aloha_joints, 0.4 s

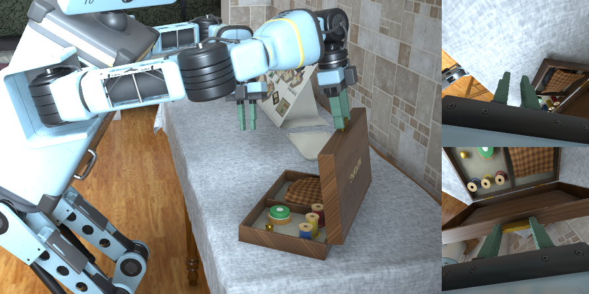R joints 135 17 -90 61 87 -94 63, 676 -151 265, 22 -9 -97, 35 94 0, 50. L joints 124 48 -92 120 -88 71 139, 462 135 142, 8 -30 -95, 92 -34 18, 20. Torso joints 345. Base. Camera 488 -1304 658, -7 93 -37, 100 7 -1
[2.158, 0.839, -1.609, 2.086, -1.528, 1.237, 2.432, 0.18, 2.350, 0.302, -1.575, 1.059, 1.516, -1.632, 1.103, 0.45, 0.345, 0.000, 0.000, 0.000]

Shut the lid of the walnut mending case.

[2.160, 0.838, -1.608, 2.085, -1.526, 1.239, 2.432, 0.18, 2.353, 0.425, -1.600, 1.509, 1.526, -1.615, 1.420, 0.41, 0.344, 0.000, 0.000, 0.000]
